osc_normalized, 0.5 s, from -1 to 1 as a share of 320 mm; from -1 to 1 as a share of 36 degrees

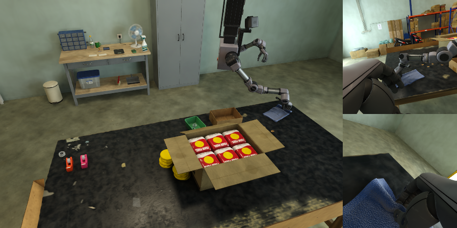R 651 -209 17, 0 7 -100, 68 73 5, 3, tips 17 46 119, 22 64 125, 5 63 125, -12 59 122, -31 59 109. L 401 240 357, -28 -44 -85, -59 78 -21, 48, tips 15 -15 124, 23 -78 125, 5 -78 125, -14 -78 122, -35 -79 110. Base. Camera -169 -2320 1340, -14 80 -59, 98 18 0

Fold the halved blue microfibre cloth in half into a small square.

[-0.012, -0.011, 0.061, 0.055, -0.056, 0.001, 1.00, 0.000, 0.004, -0.001, 0.000, -0.003, 0.001, 0.000, -0.007, -0.001, 0.001, -0.004, 0.001, 0.001, -0.004, 0.000, 0.000, 0.000, 0.000, 0.000, 0.000, 0.000, 0.01, 0.000, 0.000, 0.000, 0.000, 0.000, 0.000, 0.000, 0.000, 0.000, 0.000, 0.000, 0.000, 0.000, 0.000, 0.000, 0.000, 0.000, 0.000]
